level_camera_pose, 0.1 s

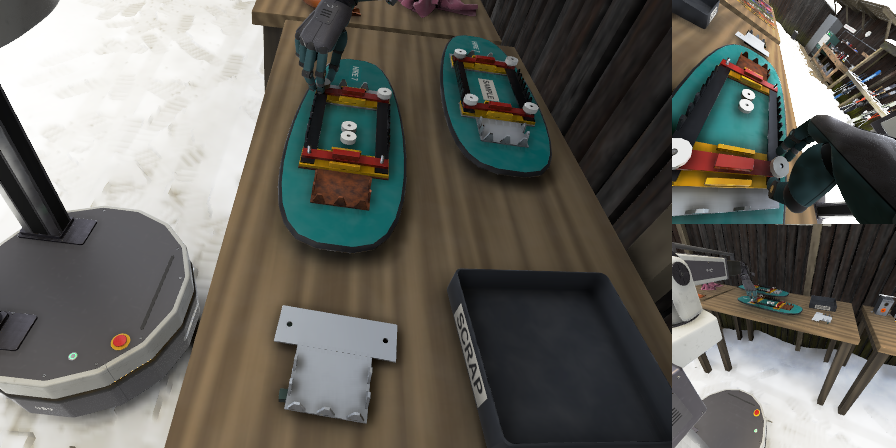R 20 417 756, 1 100 0, -53 1 -85, 32, tips 15 24 121, 24 71 123, 7 71 123, -9 32 79, -18 32 70. Base. Camera 1338, 8 73 68, 99 -10 0
R505604439501600500447501415032t500500500i500500500m500500500r500500500l500500500 B500500500

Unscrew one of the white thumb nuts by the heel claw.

R505604439499600500444500417031r500500499l501500500
